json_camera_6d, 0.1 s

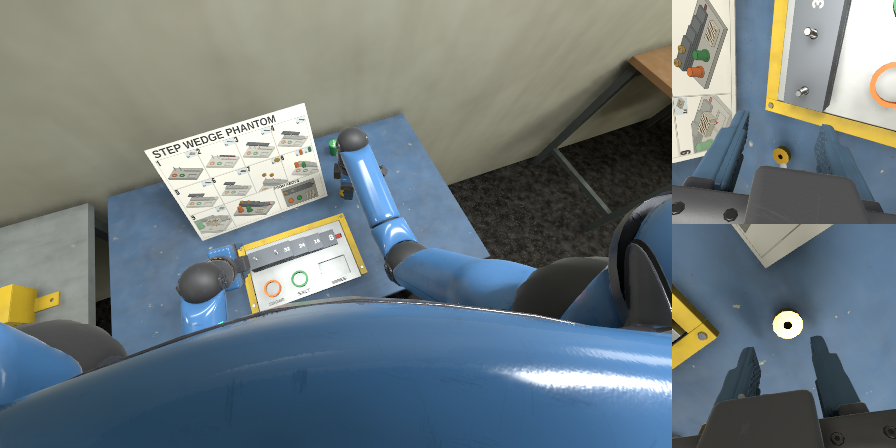R 41 -112 889, 1 38 92, 7 -92 38, 47. L -249 92 724, -4 -6 100, 24 97 7, 61. Base. Head -7 66. Camera 821, 0 -41 -91
{"right": {"position": [0.041, -0.112, 0.889], "rotation": [-0.997, -0.065, 0.038, 0.075, -0.921, 0.381], "gripper": 0.047}, "left": {"position": [-0.249, 0.092, 0.724], "rotation": [0.970, -0.240, 0.027, 0.238, 0.969, 0.073], "gripper": 0.061}, "base": [0.000, 0.000, 0.000], "head": [-0.119, 1.150]}

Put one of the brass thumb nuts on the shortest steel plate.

{"right": {"position": [0.029, -0.117, 0.899], "rotation": [-0.999, -0.044, 0.021, 0.049, -0.912, 0.406], "gripper": 0.047}, "left": {"position": [-0.249, 0.092, 0.723], "rotation": [0.972, -0.232, 0.035, 0.229, 0.970, 0.077], "gripper": 0.061}, "base": [0.000, 0.000, 0.000], "head": [-0.121, 1.149]}
